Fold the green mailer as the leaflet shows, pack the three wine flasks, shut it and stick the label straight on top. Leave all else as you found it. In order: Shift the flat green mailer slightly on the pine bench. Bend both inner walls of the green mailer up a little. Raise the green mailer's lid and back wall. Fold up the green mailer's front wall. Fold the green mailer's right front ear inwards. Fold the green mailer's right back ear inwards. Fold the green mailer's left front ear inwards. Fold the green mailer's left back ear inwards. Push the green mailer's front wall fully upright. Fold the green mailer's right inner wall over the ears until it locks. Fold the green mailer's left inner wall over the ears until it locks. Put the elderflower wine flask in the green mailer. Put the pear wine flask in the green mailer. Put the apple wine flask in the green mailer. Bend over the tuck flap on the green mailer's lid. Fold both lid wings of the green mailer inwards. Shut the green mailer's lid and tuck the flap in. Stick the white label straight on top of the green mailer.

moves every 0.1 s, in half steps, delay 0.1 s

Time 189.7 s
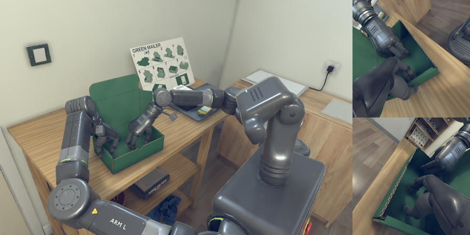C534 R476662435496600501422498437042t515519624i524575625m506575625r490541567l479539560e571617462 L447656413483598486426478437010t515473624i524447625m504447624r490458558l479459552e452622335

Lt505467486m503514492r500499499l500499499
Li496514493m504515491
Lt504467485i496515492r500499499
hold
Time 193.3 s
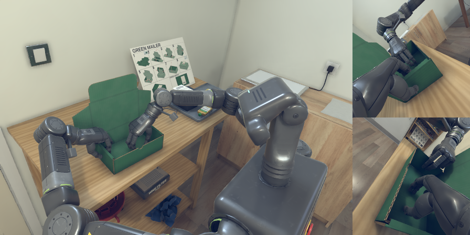C534 R476662434496600501422498437042t515519624i523576625m506575625r490541567l479539560e571617462 L446655412521596520423529443010t516473623i523448625m506448624r490456555l478458551e450634327

Lt499496500l500500501
Rt501500500 Li500501499
L498538498
L498528498493500493500t500488497i499504498m500503498r500501503l501501501
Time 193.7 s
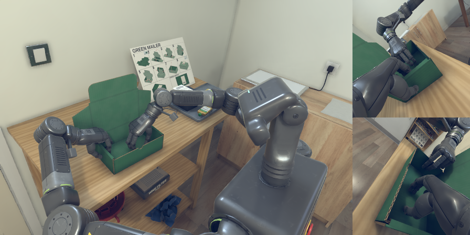C534 R476662434496600501422498437042t515519624i523576625m506575625r490541567l479539560e571617462 L446655412521596520423529443010t516473624i523448624m506449624r490456555l478458552e450634327

L498506498489500490500t501475492i497510496m500509495
L498494498489498490500t503466485i496515493m499513492
L498494500493498493500t504467485r500501501l500500499
L502496498t505464484i498517493m498514493r500501500l500499499
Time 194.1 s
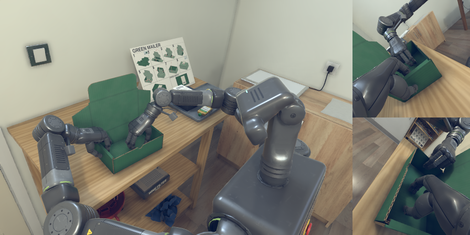C534 R476662435497600501422498437042t516519624i523576625m506575625r490541567l479539560e571617462 L446654412524596516424529441004t515470623i519451623m507451622r490456557l478459552e450633328

hold
Li499517492m498515492r500500499
Rt499500500 Li496516492
hold
